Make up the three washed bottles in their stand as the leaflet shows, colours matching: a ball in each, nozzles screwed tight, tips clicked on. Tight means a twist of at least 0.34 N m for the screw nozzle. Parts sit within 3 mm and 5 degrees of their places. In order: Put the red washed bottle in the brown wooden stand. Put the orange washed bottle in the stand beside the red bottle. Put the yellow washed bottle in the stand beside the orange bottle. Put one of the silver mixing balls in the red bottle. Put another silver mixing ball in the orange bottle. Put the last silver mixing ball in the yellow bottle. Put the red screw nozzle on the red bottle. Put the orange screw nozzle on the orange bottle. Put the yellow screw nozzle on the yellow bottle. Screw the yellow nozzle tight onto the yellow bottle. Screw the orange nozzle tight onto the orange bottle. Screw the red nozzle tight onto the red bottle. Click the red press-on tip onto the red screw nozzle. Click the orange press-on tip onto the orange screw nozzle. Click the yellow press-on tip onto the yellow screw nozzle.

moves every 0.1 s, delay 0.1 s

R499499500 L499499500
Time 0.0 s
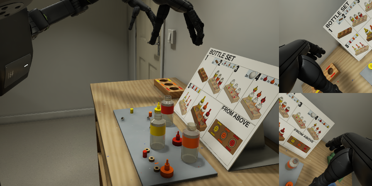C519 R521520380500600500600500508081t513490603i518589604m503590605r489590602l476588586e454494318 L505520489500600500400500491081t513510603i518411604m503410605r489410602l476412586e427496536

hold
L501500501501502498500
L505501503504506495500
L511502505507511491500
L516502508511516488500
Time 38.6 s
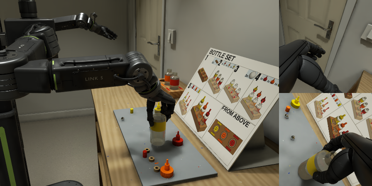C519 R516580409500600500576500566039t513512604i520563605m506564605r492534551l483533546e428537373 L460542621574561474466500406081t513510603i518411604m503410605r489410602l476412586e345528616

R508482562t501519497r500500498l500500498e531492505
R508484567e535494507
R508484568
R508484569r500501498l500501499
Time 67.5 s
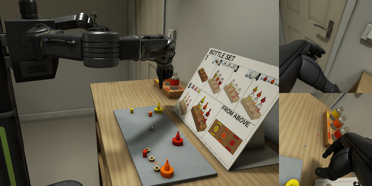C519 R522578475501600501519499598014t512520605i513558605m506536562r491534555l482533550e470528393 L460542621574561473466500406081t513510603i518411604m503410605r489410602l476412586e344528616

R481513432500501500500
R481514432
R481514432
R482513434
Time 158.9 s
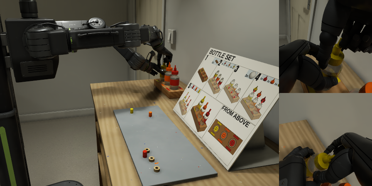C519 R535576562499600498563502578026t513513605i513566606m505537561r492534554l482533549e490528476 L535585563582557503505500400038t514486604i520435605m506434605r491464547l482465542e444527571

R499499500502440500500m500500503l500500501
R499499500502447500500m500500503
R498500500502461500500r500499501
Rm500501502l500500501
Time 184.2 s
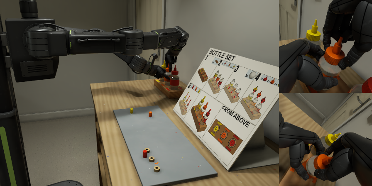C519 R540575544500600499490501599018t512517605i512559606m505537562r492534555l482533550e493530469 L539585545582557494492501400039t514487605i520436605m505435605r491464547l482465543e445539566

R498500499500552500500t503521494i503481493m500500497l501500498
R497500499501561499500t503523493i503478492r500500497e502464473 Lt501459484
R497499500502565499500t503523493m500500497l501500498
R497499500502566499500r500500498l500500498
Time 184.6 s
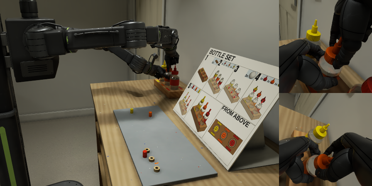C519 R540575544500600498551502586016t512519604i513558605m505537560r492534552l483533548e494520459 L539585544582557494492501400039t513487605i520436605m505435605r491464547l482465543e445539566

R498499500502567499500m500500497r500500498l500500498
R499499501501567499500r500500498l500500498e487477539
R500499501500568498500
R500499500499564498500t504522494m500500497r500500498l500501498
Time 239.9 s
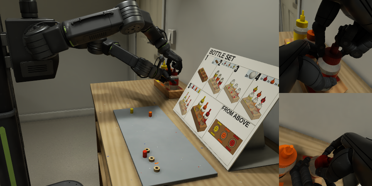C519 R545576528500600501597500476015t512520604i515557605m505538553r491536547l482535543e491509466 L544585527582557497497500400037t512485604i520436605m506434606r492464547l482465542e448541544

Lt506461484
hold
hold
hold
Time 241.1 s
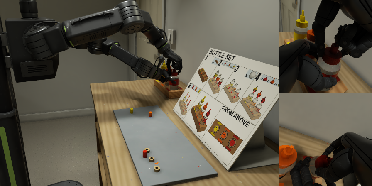C519 R545576528500600501597500476015t512520604i514557605m505538553r491536547l482535543e491509466 L544585527582557497497500400037t512485604i520436605m506434606r492464547l482465542e448541544

hold
hold
hold
hold
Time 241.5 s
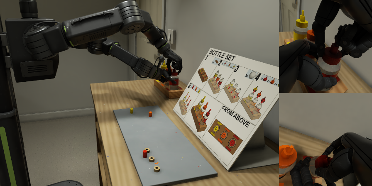C519 R545576528500600501597500476015t512520604i514557605m505538553r491536547l482535543e491509466 L544585527582557497497500400037t512485604i520436605m506434606r492464547l482465542e448541544

hold
hold
hold
Lt507461484m499523491
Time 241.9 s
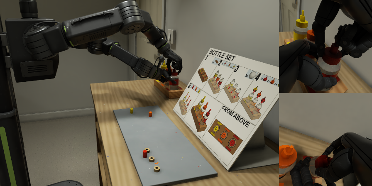C519 R545576528500600501597500476015t512520604i514557605m505538553r491536547l482535543e491509466 L544585527582557497497500400037t512485604i520436605m506434606r492464547l482465542e448541544

hold
Rt512533486i503471487 Lt505470490i498518496m499518494
R498499500499498500500t504512497i500490497 Lt501489498i499506499m499506499
R498499500499494500500t500499500i500501500 Lt499500500i500499500m499500500e499508496
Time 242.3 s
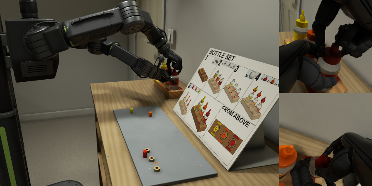C519 R545576528500600501597500477016t512519604i516557605m505538553r491536547l482535543e491509466 L544586527582557498497500400038t513485604i520435606m507434606r492464547l482465542e448541544

R499499500499491500500i499501500 L498500500500498500500t499501500i499499500m499499500
R499499500499489500500t501499500i499502500 Lt499502500i499499500m499499500
R499499500499489500500t501499500i499502500 Lt500502500i499499500m500499500
R498499500500488500500t501495499i500506500m500500502r500499501l500500501 L496498500t500506500i500495500m500495500r500501501l500500501
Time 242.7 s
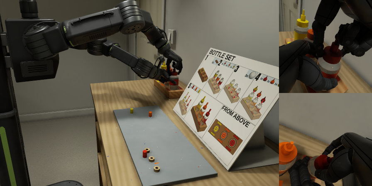C519 R545576528500600500599500487020t512517604i515560605m506538553r491536547l482535543e491509463 L544586527582557499498500400043t512488604i520433606m506431606r492464547l482465542e447543543

R498499500500488500500t501491499i499510500r500500503l501498502e501499493 L487490500t500509500i500490499m500490499r500502503
R498496500500489500500t501494500i499507500m500500506r500499503l500499504 L475480499500501499500t500507500i500491499m499493499r500501505l500501503e504465523
R498484499500492500500t500498501i498502501r500498504l500499503e501498497 L462470501t500503500i500496500l501502505e503434524
R496473495t500501501m500500505r500499504e497488490 L453464505i500502500m499501500r500500502l500501503e499413519
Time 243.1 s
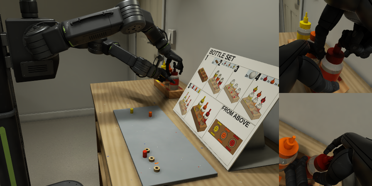C519 R545574528500600500600500501031t513509604i513568605m506538558r491535551l482533546e491508460 L538581525583556497497500400060t512496604i520423605m505423605r492466551l482466546e448534549

R491472478m500499504r500499504l500500501e497483474 L447460512m500503500r500500502e490410515
R487479459t500501500i500499500r500500503l500500501e496481457 L446458520500499502500l500500501e483417517
R482492443t500501500l501500501 L448464532500501503500r500500503l501501503e478435531
R480502436r500500501l501500501e495500434 L452471544500503503500m500501500e473452547
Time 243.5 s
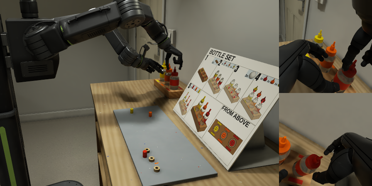C519 R542567517501600501600499503028t513511605i513567606m506537562r492534555l482533548e490502447 L522568530583556497496500400057t512495604i520426605m505426605r492466554l482467548e444506556

R479508433l500500501e493511430 L456478554501504502500e469460552
R479510433499499501500l500500501 L458481559500505502500e464465553
R478510432l500500501 L459483560500505502500e460469553
R478510431l500500501 L459483559500505502500e455474554
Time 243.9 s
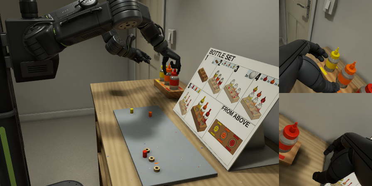C519 R536570498500600501600500503028t513511605i513567606m506537562r492534555l482533549e487505424 L510562546582557493491500400057t512495604i520426605m505426605r492466555l482467550e433493574

R478510432e473526432 L459484560500505502500e450479553
R478511432e467535433 L459485560500505501500e443488557
R478511432500500500500l501500501 L459485560500505501500e437494556
R478511431 L459485560500506501500e429504558
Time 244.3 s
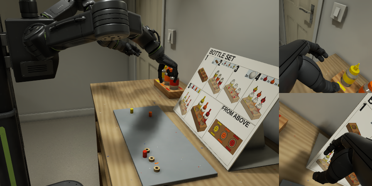C519 R529573472500600501600500504028t513511605i513567606m506537562r492534555l482533550e476515401 L495556568580559487484500401057t512495604i520426605m505426605r492466555l482467550e414488592

R478510432499499500500 L459484559500506501500e421519560
R478510432 L459484559500506501500e413535559
R478511432e438547458 L460485559500505501500e410549552
R479511431 L460485559501505501500e407558541
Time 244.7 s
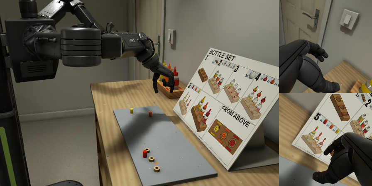C519 R522577450501600501600499505028t513511605i513567606m506537562r492534555l482533550e458531383 L482551587578560482477500403057t512495604i520426605m505426605r492466555l482467550e386496612

R479511429 L460485559501505501500e411563527
R479510429 L460485559501506500500e415566514
R479510430 L461485558500506500500e425562503
R479511430499500501500 L462485557500505500500
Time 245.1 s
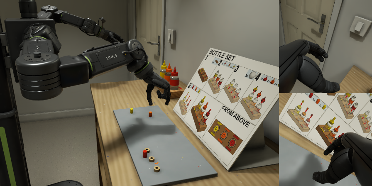C519 R516580430501600501600499505028t513511605i513567606m506537562r492534555l482533550e435543375 L470547604576561477472500404057t512495604i520426605m505426605r492466555l482467550e358517618

R479511430 L467487549501504500500
R479511431 L474490538501503500500
R479510432499500500500e452512503 L484494523
R480510435e459511505
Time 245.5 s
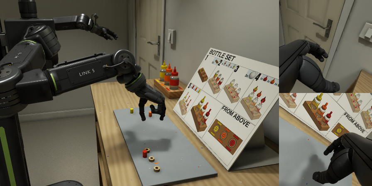C519 R510583407500600501600500506028t513511605i513567606m506537562r492534555l482533550e416548375 L460543619575561474467500406057t512495604i520426605m505426605r492466555l482467550e345528616

R484514448
R489516464
R494513481 L499500500
R497507492500500500500
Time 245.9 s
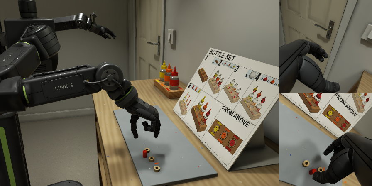C519 R505588391500600501600500506028t513511605i513567606m506537562r492534555l482533550e408551376 L459542621575561474467500406057t512495604i520426605m505426605r492466555l482467550e344528616

hold
hold
hold
hold
hold
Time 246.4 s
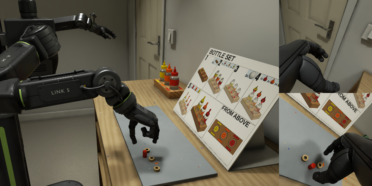C519 R505589390500600501600500506028t513511605i513567606m506537562r492534555l482533550e408551376 L459542621575561474467500406057t512495604i520426605m505426605r492466555l482467550e344528616

R500499500 L500500499
R501499500
hold
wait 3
R499513500t500505500i500495500
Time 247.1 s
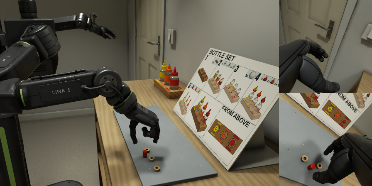C519 R505589390500600501600500506028t513511605i513567606m506537562r492534555l482533550e408551376 L459542620575561474467500406057t512495604i520426605m505426605r492466555l482467550e344528616

R500526500499499500500
R499531500t500505500i500494500e499507502
R499526500t500505500i500494500e500507502
R499515500t500504500e499506502
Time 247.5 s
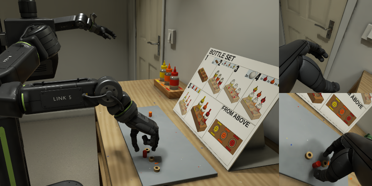C519 R505597390500600500600500507019t513517605i513560606m506537562r492534555l482533550e408552377 L459542620575561474467500406057t512495604i520426605m505426605r492466555l482467550e344528616

R499507500t500501499i500497499
Rt500507499i501492498r500500499l500500499
Rt500502500i500500499r500500501l500499500
Ri500502500r500500501l500499500
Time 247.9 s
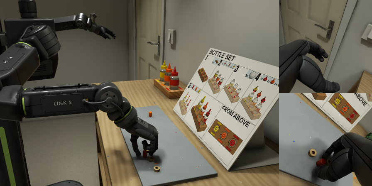C519 R505599390500600500600500507011t513522604i513554604m506537562r492534555l482533550e408553377 L459542620575561474467500406057t512495604i520426605m505426605r492466555l482467550e344528616

Rl500500501
Rt500504500i500498501
Rt500505500
Rt500505500i500496500r500500499
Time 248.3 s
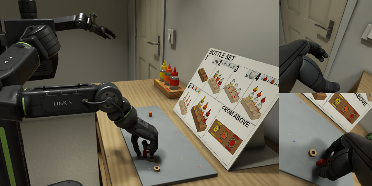C519 R505599390500600500600500507008t513525604i513555606m506537562r492534556l482533551e408553377 L459542620575561474467500406057t512495604i520426605m505426605r492466555l482467550e344528616

Rt499504500i500494500
Rt499504500
Rt500504500i501495500
Rt500505500i501494500
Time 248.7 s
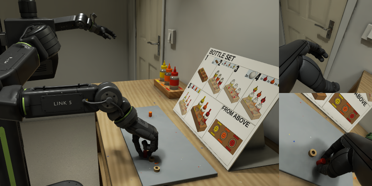C519 R505599390500600500600500507003t512528605i513550606m506537562r492534555l482533551e408553377 L459542620575561474467500406057t512495604i520426605m505426605r492466555l482467550e344528616

Rt501503499i501495499l500500499
Rt501505498i501494497m500500498r500500498l500500498
Rt501507498i501493497m500500497
R500493500t501509498i501492498r500500497l501500498
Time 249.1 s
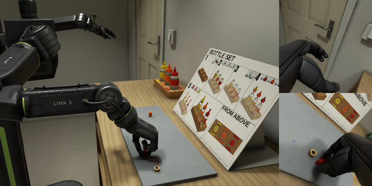C519 R505599390500600500600500507001t513529605i514548605m506537560r492534554l482533549e408553377 L459542620575561474467500406057t512495604i520426605m505426605r492466555l482467550e344528616

R500479502t500507498i500494499m500500497l501500498
R504470514500498500500i501493498
R509469532500495500500r500501499l500501499e517493496
R514473550500492500500t501506499r500501499l500501499e529494496
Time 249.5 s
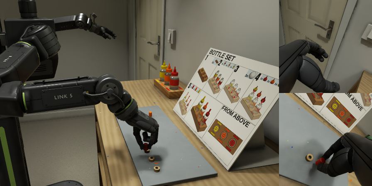C519 R506592394500600500600500509001t512529604i513548606m506537557r492534552l482533547e410551376 L459542620575561474467500406057t512495604i520426605m505426605r492466555l482467550e344528616

R517478561500490500500
R518482565500489500500
R518484566501488500500 L500499500
R518484567501488500500e550485501
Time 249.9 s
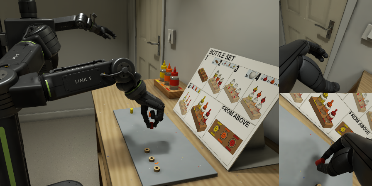C519 R512585414500600499598500521001t512529605i514548606m506537557r492534551l482534546e423547375 L459542620575561474467500406057t512495604i520426605m505426605r492466555l482467550e344528616

R518484567501489500500t502508497i501493498
R518484567501489500500t502509497m500500499r500500499l500500499
R519484567500489500500
R518484567500489499500i501492498r500501499
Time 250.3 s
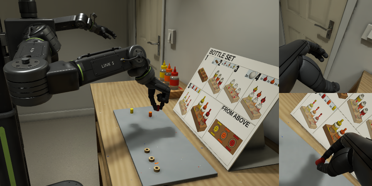C519 R519580437499600499594501533000t513530604i513549606m506537557r492534550l482534546e442539377 L459542621575561474467500406057t512495604i520426605m505426605r492466555l482467550e344528616

R518484567501489499500t501507498m500500499
R518484567501489500500
R518484566501489500500
R518484567501489500500
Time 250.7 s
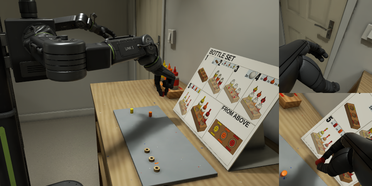C519 R525575459499600499590501544000t513530605i513548606m506537556r492535550l482534545e462528386 L459542621575561474467500406057t512495604i520426605m505426605r492466555l482467550e344528616

R518484567501489499500e549466546
R518484567501488499500e544466549
R519484567501488499500e540470552
R519483567501489499500
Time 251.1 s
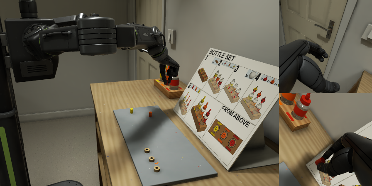C519 R531570481500600499583501556000t513530605i513548606m506537556r492535550l482534545e477517402 L459542621575561474467500406057t512495604i520426605m505426605r492466555l482467550e344528616

R519484567501489499500
R519484567501489499500
R519484566501489500500
R518484566501489500500
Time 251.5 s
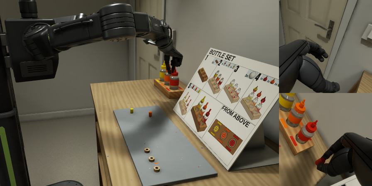C519 R539564506499600499574501567000t513530605i513548606m506537556r492535550l482534545e487511421 L459542621575561474467500406057t512495604i520426605m505426605r492466555l482467550e344528616

R518483565501489499500e517495563
R516487557501490499500e512498557
R512494544501493499500
R508499528502496499500
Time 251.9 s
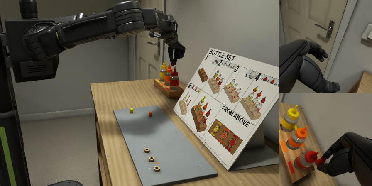C519 R543561523499600499567502574000t513530605i513548606m506537556r492535550l482534545e492510440 L459542621575561474467500406057t512495604i520426605m505426605r492466555l482467550e344529616

hold
R503501504501499499500
Rt500505499
Rm500500501
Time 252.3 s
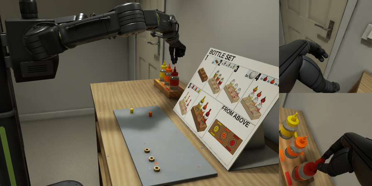C519 R544562527500600500566501575001t513529605i513548606m506537556r492535550l482534545e493511444 L459542621575561474467500406057t512495604i520426605m505426605r492466555l482467550e344529616

Ri501493498
Rt501507498
R499499498
R500499497501500499500
